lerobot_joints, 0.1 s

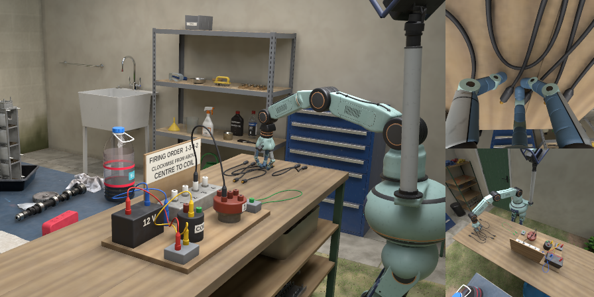R joints 20 68 44 -2 57 3, 660 -263 861, 8 -9 -99, 92 -38 11, 20, tips 0 -33 147, 9 5 147, -9 5 147. Torso joints 311. Base. Camera -277 1820 1491, 48 -85 -24, -87 -50 3
{"j1.pos": 20.2, "j2.pos": 68.1, "j3.pos": 43.9, "j4.pos": -1.5, "j5.pos": 57.1, "j6.pos": 3.0, "grip.pos": 14, "thumb_x.pos": 0.0, "thumb_y.pos": -33.4, "thumb_z.pos": 146.8, "index_x.pos": 8.5, "index_y.pos": 5.1, "index_z.pos": 146.9, "middle_x.pos": -8.7, "middle_y.pos": 5.0, "middle_z.pos": 146.8, "t1.pos": 310.7, "forward.pos": 0.0, "left.pos": 0.0, "turn_left.pos": 0.0}

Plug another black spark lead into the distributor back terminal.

{"j1.pos": 20.3, "j2.pos": 68.9, "j3.pos": 42.8, "j4.pos": -1.5, "j5.pos": 57.5, "j6.pos": 3.0, "grip.pos": 6, "thumb_x.pos": 0.0, "thumb_y.pos": -27.4, "thumb_z.pos": 146.8, "index_x.pos": 3.5, "index_y.pos": 2.1, "index_z.pos": 146.9, "middle_x.pos": -3.7, "middle_y.pos": 2.0, "middle_z.pos": 146.8, "t1.pos": 310.7, "forward.pos": 0.0, "left.pos": 0.2, "turn_left.pos": 0.0}
